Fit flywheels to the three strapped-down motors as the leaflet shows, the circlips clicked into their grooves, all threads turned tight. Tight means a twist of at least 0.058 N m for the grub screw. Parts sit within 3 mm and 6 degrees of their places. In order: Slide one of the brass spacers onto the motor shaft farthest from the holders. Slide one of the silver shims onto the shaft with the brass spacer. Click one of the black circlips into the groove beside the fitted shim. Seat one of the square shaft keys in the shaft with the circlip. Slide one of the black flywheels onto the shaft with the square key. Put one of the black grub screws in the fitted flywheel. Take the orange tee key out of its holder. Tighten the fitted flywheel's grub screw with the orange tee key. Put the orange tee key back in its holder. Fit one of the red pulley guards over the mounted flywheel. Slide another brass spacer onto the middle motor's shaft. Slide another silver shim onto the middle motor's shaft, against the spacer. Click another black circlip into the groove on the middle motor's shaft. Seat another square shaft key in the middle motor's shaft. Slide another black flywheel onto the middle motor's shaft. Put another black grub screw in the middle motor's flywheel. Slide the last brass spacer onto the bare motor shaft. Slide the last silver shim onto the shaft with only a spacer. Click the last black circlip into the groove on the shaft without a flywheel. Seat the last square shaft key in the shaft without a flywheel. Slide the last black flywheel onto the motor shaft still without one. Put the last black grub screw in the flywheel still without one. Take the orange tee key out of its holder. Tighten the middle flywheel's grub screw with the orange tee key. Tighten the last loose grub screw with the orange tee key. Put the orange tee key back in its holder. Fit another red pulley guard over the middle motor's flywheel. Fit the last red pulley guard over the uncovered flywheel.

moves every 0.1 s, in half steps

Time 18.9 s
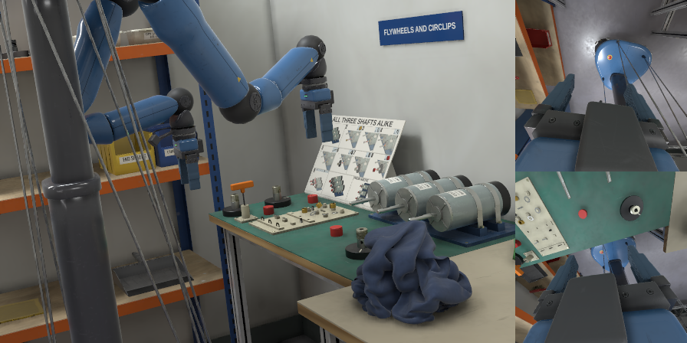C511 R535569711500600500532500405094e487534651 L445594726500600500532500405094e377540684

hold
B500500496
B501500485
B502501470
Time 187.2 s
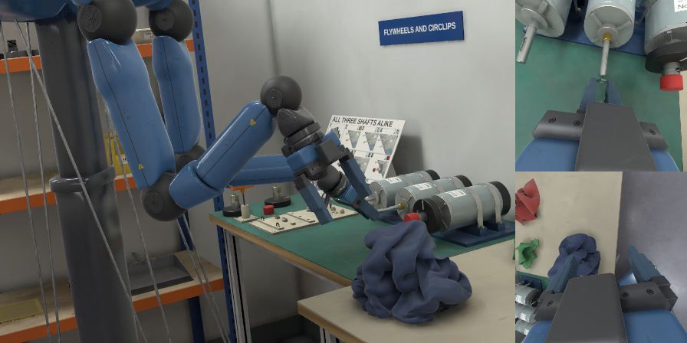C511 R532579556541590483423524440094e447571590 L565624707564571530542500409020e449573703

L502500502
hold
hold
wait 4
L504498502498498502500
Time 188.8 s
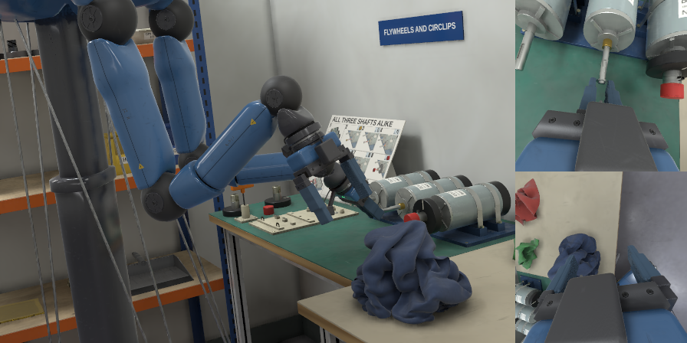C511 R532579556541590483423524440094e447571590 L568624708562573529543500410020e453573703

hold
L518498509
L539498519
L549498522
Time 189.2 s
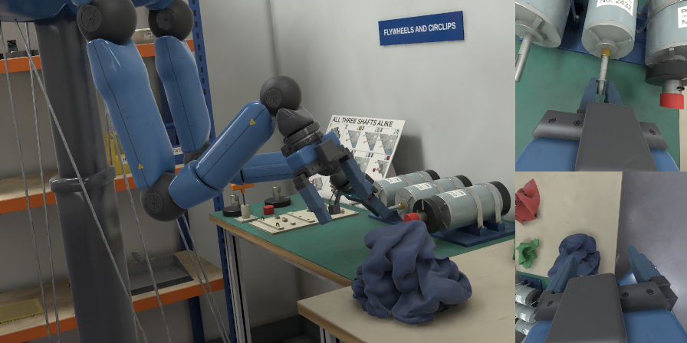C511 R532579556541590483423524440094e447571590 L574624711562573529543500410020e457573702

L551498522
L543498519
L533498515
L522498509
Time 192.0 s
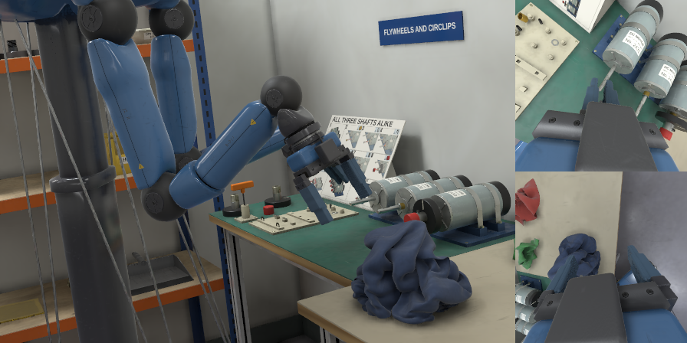C511 R532579556541590484423524440094e447571590 L549605746549578538578480441014e445573703

L401502591476452507500
L397508589474448509500
L393516586472446509500
L393522582472448509500
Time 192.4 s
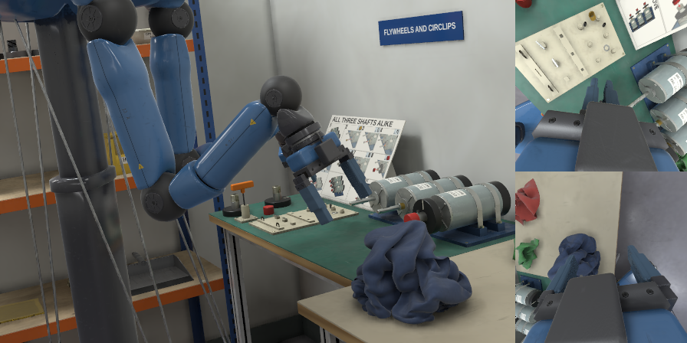C511 R532579556541590484423524440094e447571590 L526607765530588536595477479014e444573701

L390530576470448511500
L390536570468448511500
L392546562468448511500
L396554554468452513500
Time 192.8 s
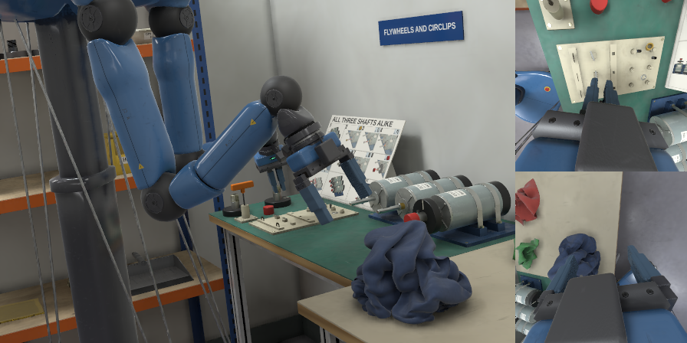C511 R532579556541590484423524440094e447571590 L503616779511597521596484521014e448573703

L411558539468460513500
L433556526470470511500
L458548515476482509500
L480538505484490507500
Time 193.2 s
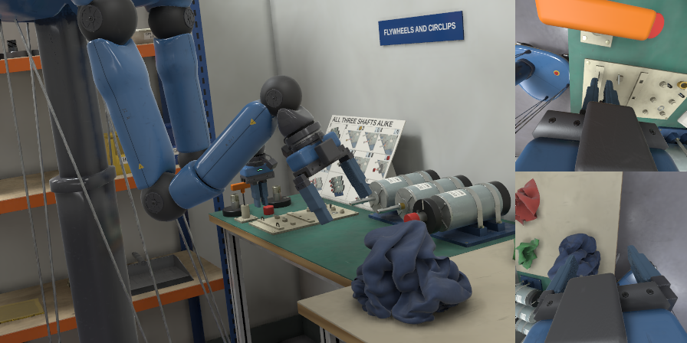C511 R532579556541590483423524440094e447571590 L490628784502600502591497541014e453573711

L492526500492496504500
L498516500
L500510500
L500506500
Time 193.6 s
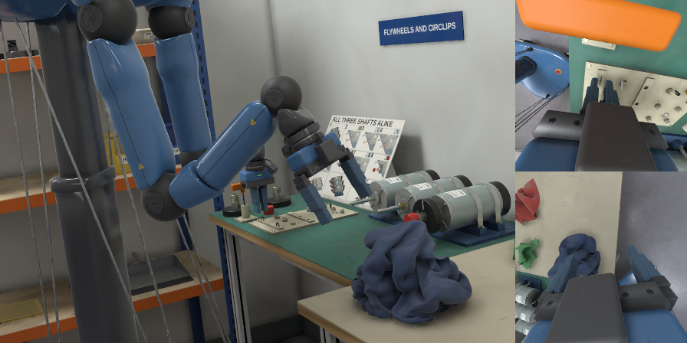C511 R532579556541590483423524440094e447571590 L490631784500600500591500542014e453573713

hold
hold
hold
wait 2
L500512500
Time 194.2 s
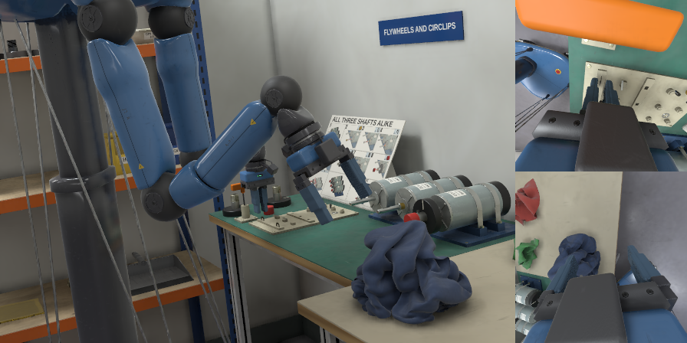C511 R532579556541590483423524440094e447571590 L490632784500600500591499542014e453573712

L498522500
L500520500
L500514500498498502500
hold
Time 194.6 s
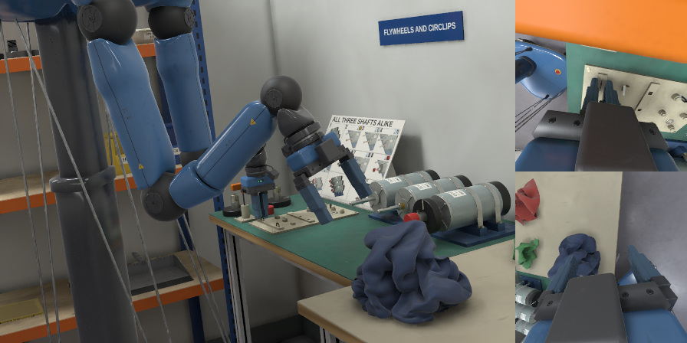C511 R532579556541590483423524440094e447571590 L490636784500600499590501543014e454573713

L500500500500500500500
hold
L500500500500500500486
hold
hold
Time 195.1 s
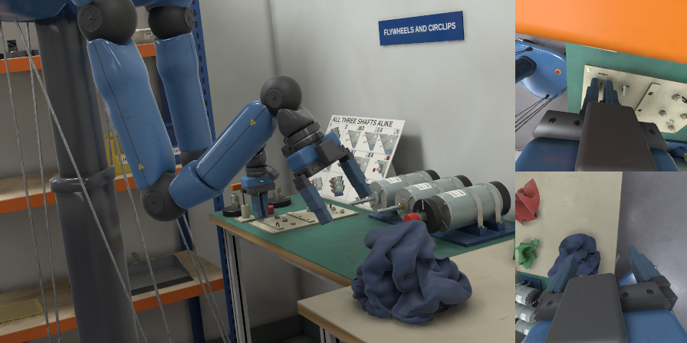C511 R532579556541590483423524440094e447571590 L490636784500600499590501543014e454573713

hold
hold
hold
hold
hold
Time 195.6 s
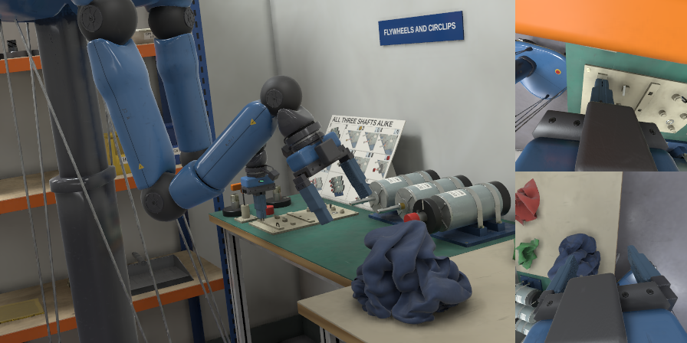C511 R532579556541590483423524440094e447571590 L490636784500600499590501543000e454573713

L502480500504500498500
L508458496508500496500
L533448479512504494500
L561448460514508492500
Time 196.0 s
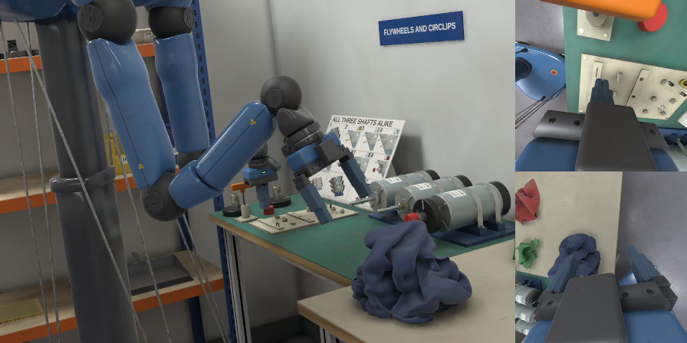C511 R532579556541590483423524440094e447571590 L495627781504600507591494541000e452573709

L584454445512510490500
L598462435506512490500
L602470431504510490500
L602474429502506490500
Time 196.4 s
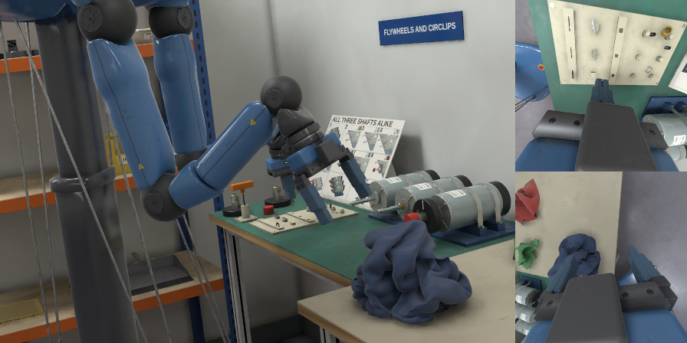C511 R532579556541590483423524440094e447571590 L516619766511599512593485533000e451573706

L602476427498504490500
L604476426496502490500
L604478426496500490500
L604478425496498492500
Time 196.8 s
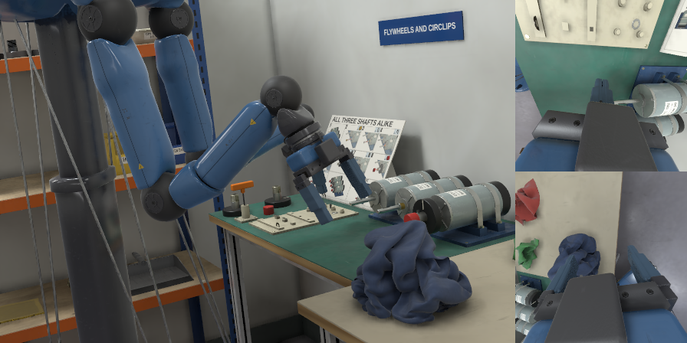C511 R532579556541590483423524440094e447571590 L539613750518598510592480533000e458573708

L604478424494496494500
L604480426492494494500
L604482426492494496500
L604482424492494500500
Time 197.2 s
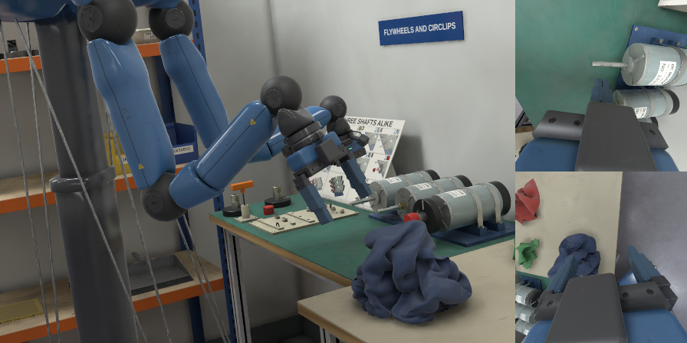C511 R532579556541590483423524440094e447571590 L562609733520598506590479538000e472570710

L600486427492494504500
L594492431492496510500
L576504441493498516500
L555514456495498520500
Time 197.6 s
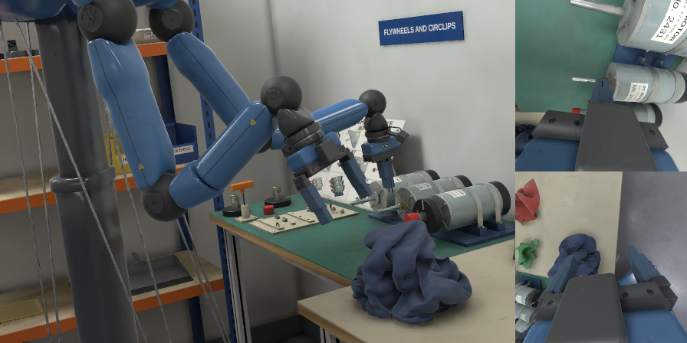C511 R532579556541590483423524440094e447571590 L581609719510600502591490541000e494561709

L529520475497498520500
L510522490497498516500
R498498500 L500520498
L500514500
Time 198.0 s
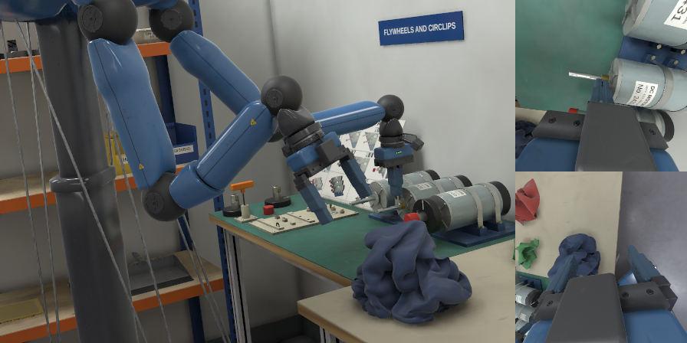C511 R532579556541590483423524440094e447571590 L583614716500600500591500542000e504555709

L498508500500500500500
L500504500
hold
hold
hold
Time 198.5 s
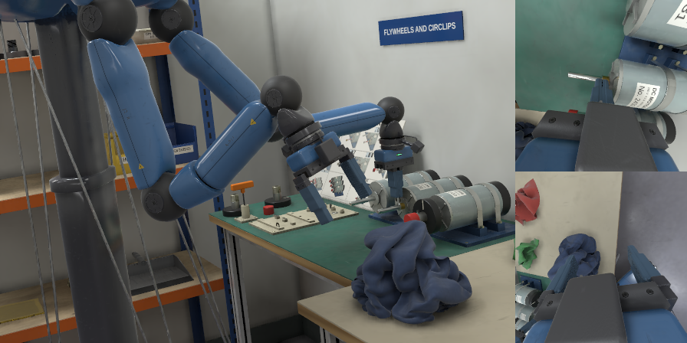C511 R532579556541590483423524440094e447571590 L583615716500600500591500542000e504555709

hold
hold
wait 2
L498502502496500506500
L496504502492500514500
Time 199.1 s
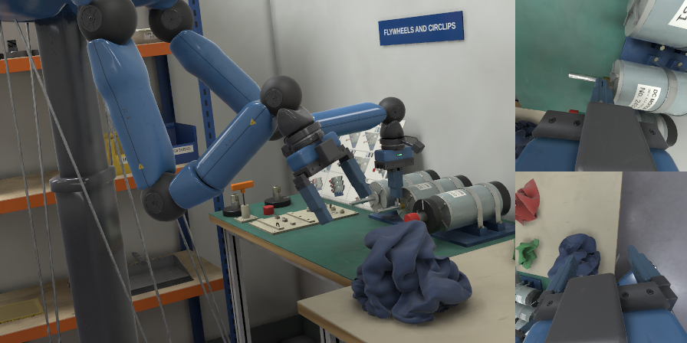C511 R532579556541590483423524440094e447571590 L583615717497600498590504542000e505554709

L498506502492500512500
L500508502496500508500
L502506500498500506500
L504504500
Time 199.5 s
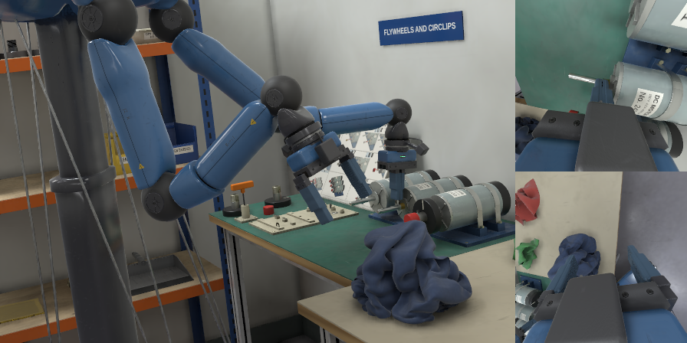C511 R532579556541590483423524440094e447571590 L583617717490599495590511542000e510549711

L502506500
L500508502
L500508502
L500508500
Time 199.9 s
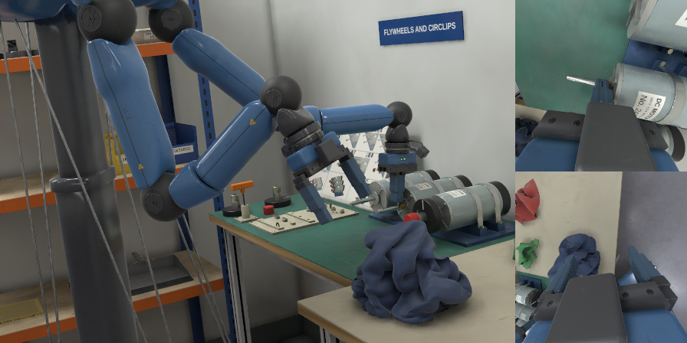C511 R532579556541590483423524440094e447571590 L583619717490599495590511542000e511549711

L502506500
hold
hold
hold
hold
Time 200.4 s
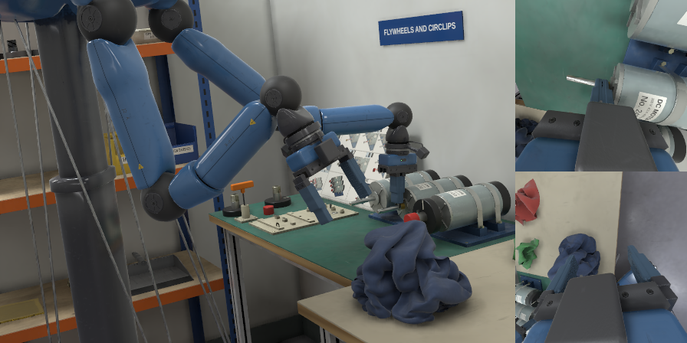C511 R532579556541590484423524440094e447571590 L583619717490599495590511542000e511548711

L500500500
L500500500500500498510
L500500500500500500509
hold
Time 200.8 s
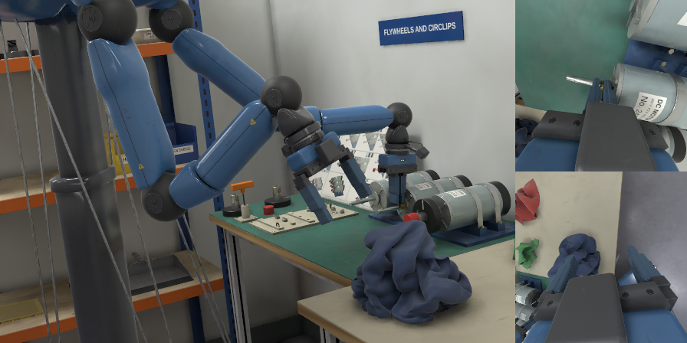C511 R532579556541590483423524440094e447571590 L583619717490599495590511542009e510549711

hold
L500498500502500496500
L500492500506500488500
L496486498509500482500
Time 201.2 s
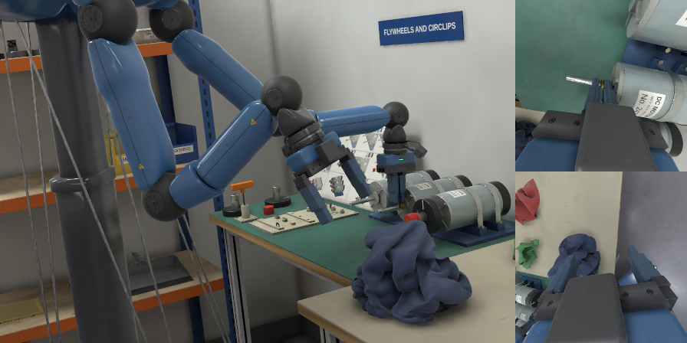C511 R532579556541590483423524440094e447571590 L583618717496600498590504542008e507552710

L488488496506500488500
L484498495502500496500
L490506496
L496512498
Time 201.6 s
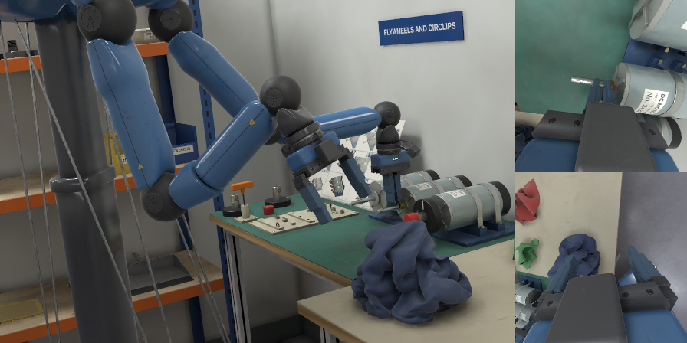C511 R532579556541590483423524440094e447571590 L581618716500600500591500542008e501556709

L500514500
L500516500
L500518500
L500526500
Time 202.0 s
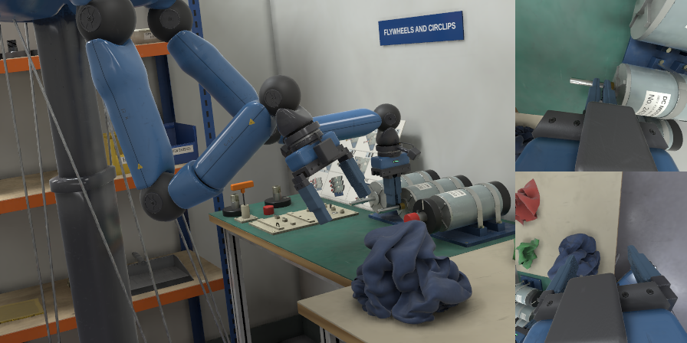C511 R531579556541590484423524440094e447571590 L581619716501600500591499542008e502556709

L498526500
hold
hold
L498506500
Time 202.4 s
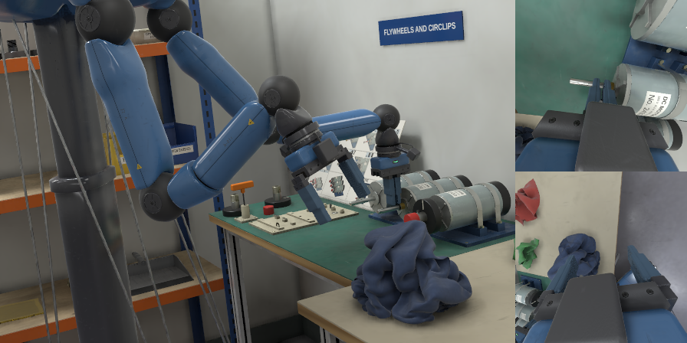C511 R531579556541590484423524440094e447571590 L581619716501600500591499542008e501556709

L498486500
L500464502500500496500
L496450508502502486500
L471458527503502480500
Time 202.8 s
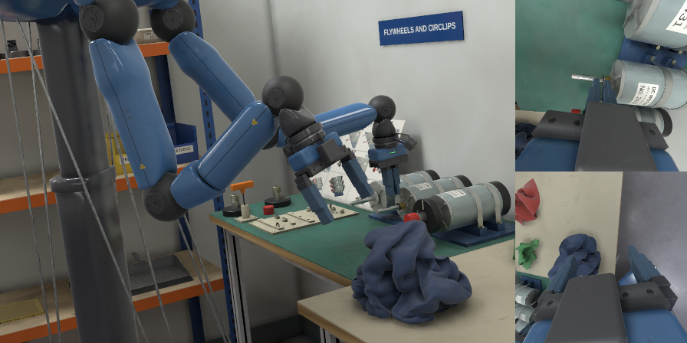C511 R533579556540590483423524440094e447571590 L580612717508600501591493541008e498559708

L446470546505500478506
L426488565505502482500
L415504577506504490500
L411514581506504496500
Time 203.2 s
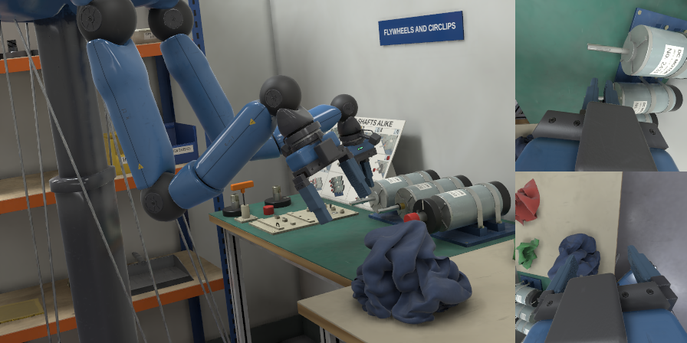C511 R532579556541590484423524440094e447571590 L563610732519598504590481539014e478568710

L409516579506504500500
L405518579506504504500
L405518579506504506500
L405520577506502508500
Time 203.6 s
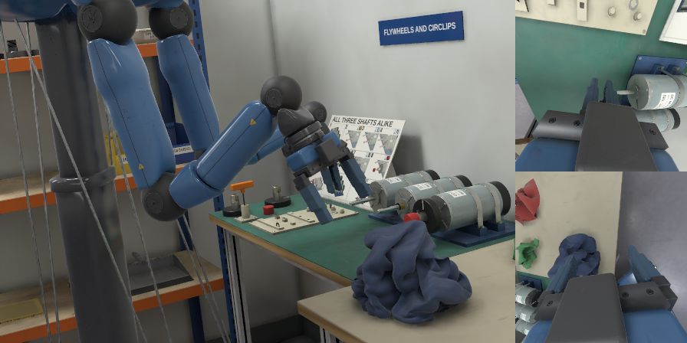C511 R532579556541590484423524440094e447571590 L543614750517598508591481536014e464572710

L405522577504500508500
L405522579502498508500
L405524579500496510500
L408528573498494512500
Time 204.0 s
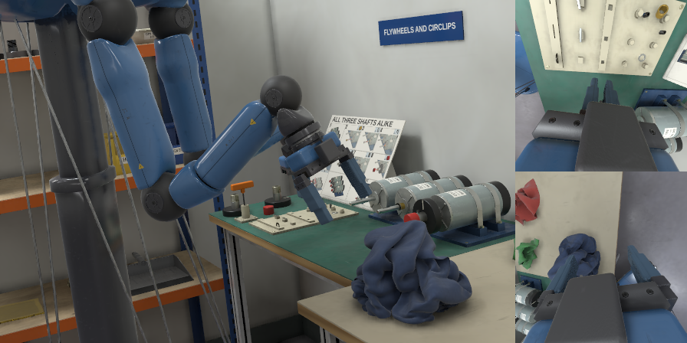C511 R532579556541590484423524440094e447571590 L522619767511599508592487538014e456573709

L414534567496492512500
L430538552492492512500
L449538538490494512500
L471536521492496510500
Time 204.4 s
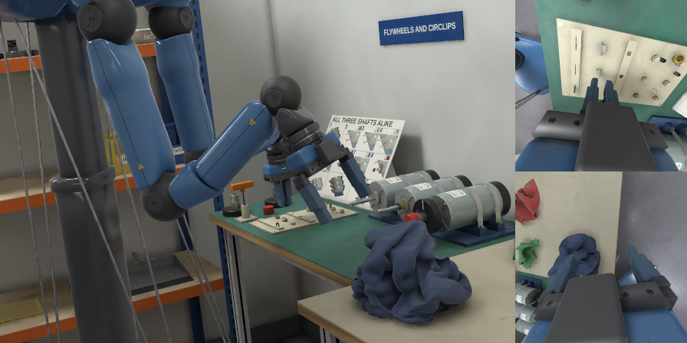C511 R532579556541590484423524440094e447571590 L508627777503600502590497543014e456572713

L486530508494500506500
L496522502496500504500
L500514500
L500508500
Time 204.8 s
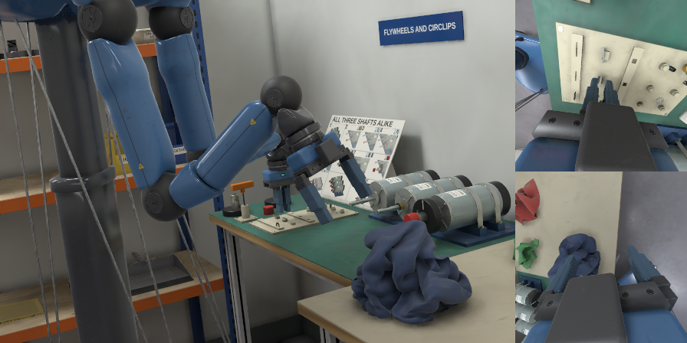C511 R532579556541590483423524440094e447571590 L507632777500600500590500543014e458572715

L498504500
L500502500
hold
hold
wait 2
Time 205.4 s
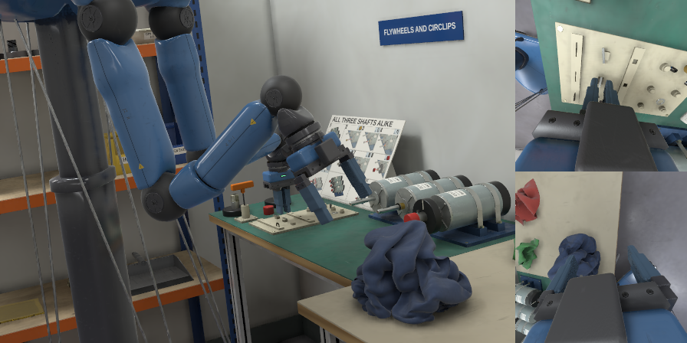C511 R532579556541590483423524440094e447571590 L507632777500600500590500543014e458572715

L498510500500502500500
L498522500500504500500
L498520500
L500514502
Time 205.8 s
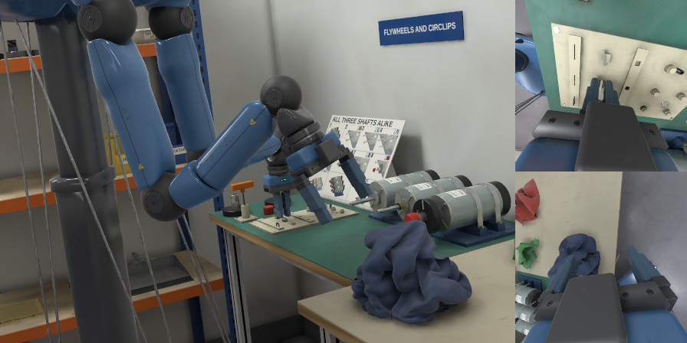C511 R532579556541590483423524440094e447571590 L507636777500600500591500541014e458572715

hold
hold
L500500498500500500486
L500500498
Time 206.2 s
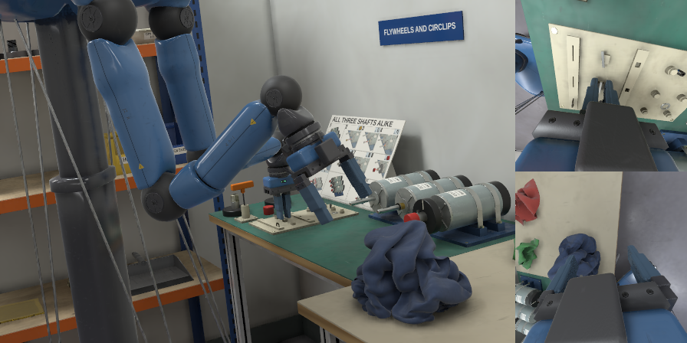C511 R532579556541590483423524440094e447571590 L507637777500600500591500541014e458572715

hold
hold
hold
hold
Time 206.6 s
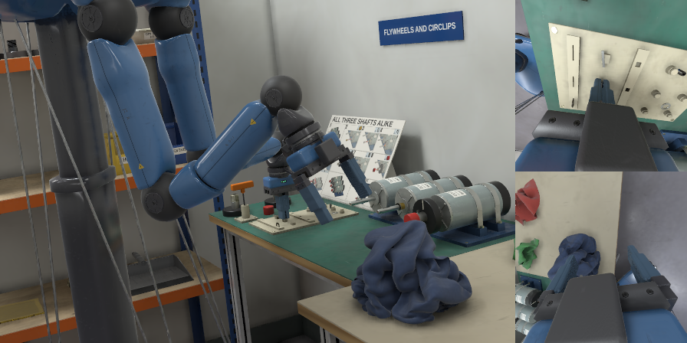C511 R532579556541590483423524440094e447571590 L507637777500600500591500541003e458572715

hold
hold
L502480500504502498500
L508458496506506494500
L529448475510520492500
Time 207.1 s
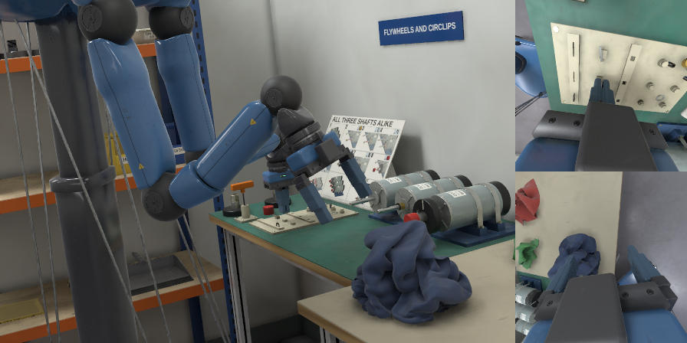C511 R532579556541590483423524440094e447571590 L509631776503600503593496537003e457572713

L552448454514536490500
L572454438512548492500
L584462425508556494500
L587468421506560496500
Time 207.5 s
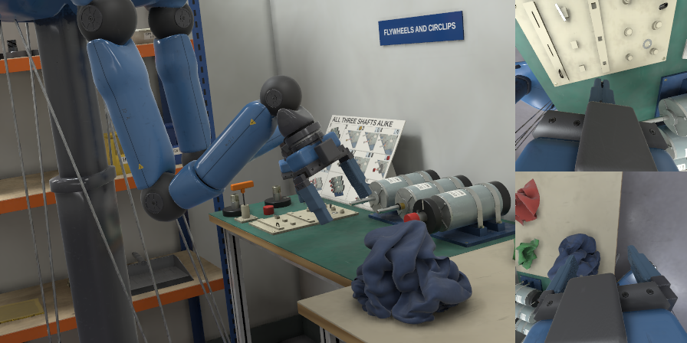C511 R532579556541590483423524440094e447571590 L525621762511599509599489499003e455573709

L587472421506560496500
L587472419504560498500
L587474417504562500500
L587476419504560500500
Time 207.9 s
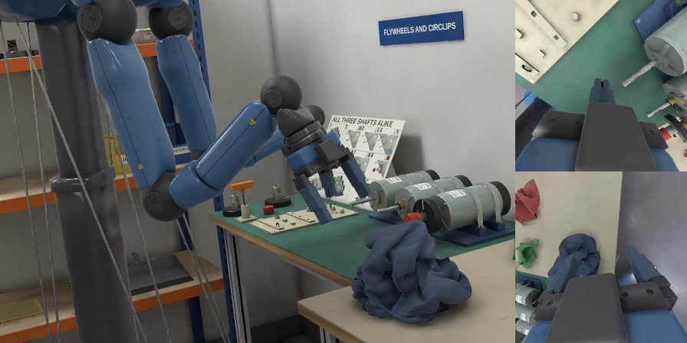C511 R532579556541590483423524440094e447571590 L544615744516599507588489454003e461572709

L587476419504558500500
L589478417504556502500
L587480417502552504500
L581484421500546506500
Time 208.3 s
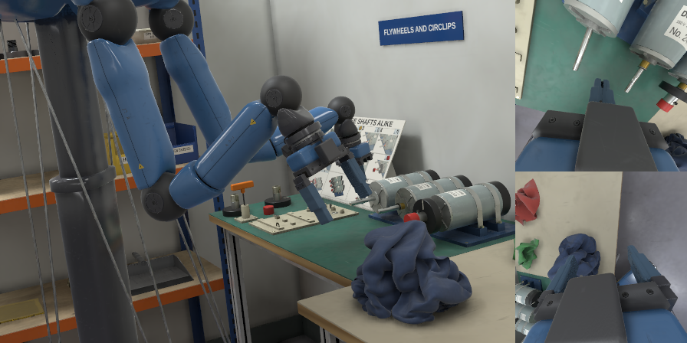C511 R532579556541590483423524440094e447571590 L564611725515599503562493422003e476569709

L576490425500540508500
L562502438498532512500
L543516455499522516500
L521524475499514516500
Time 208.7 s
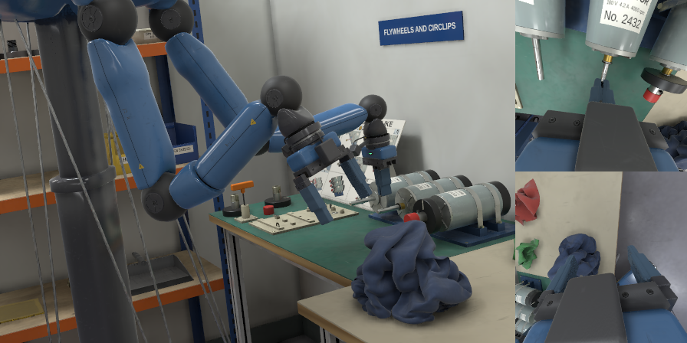C511 R532579556541590483423524440094e447571590 L576613713505600501544498410003e492562707

L508524490498506514500
L500518498
L498512500500500502500
L498508500
